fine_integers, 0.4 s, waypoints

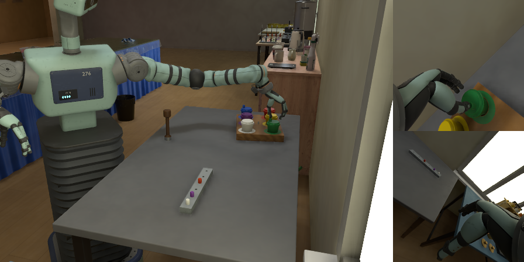R 509 -240 214, 0 0 -100, 82 57 0, 81, tips 13 -10 103, 18 89 104, 3 90 105. L 358 767 106, -1 -1 -100, -67 -74 1, 29, tips 12 -19 104, 20 -60 106, 5 -60 105. Base. Camera 1475 -204 575, -83 43 -35, 46 89 0
50934,-24045,21355,14643,27792,83,8060,1269,-1044,10327,1783,8906,10425,340,8967,10525,35757,76742,10626,29222,-11178,-93,2885,1162,-1868,10411,2007,-5982,10562,484,-6043,10537,0,0,0

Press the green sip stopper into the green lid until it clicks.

51116,-23534,21463,14637,27781,17,8060,1258,-1031,10331,1785,8896,10429,337,8961,10529,35956,77022,12590,29328,-11162,-33,2743,1475,-2015,10489,2005,-5992,10561,481,-6027,10534,8,6,-2
